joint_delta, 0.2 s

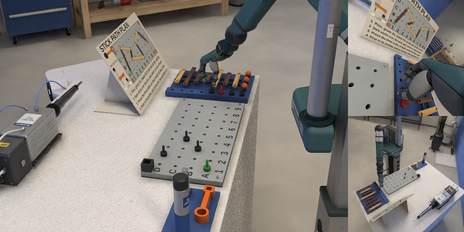R joints -44 44 99 0 0, 496 439 998, 0 0 -100, 73 69 0, 26, tips 15 26 125, 24 68 125, 6 68 126. Torso joints 768. Base. Camera -1160 471 1774, 87 6 -49, 5 -100 -4

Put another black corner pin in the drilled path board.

R526531448522495500t500500500i500499500m500500500 B500500500
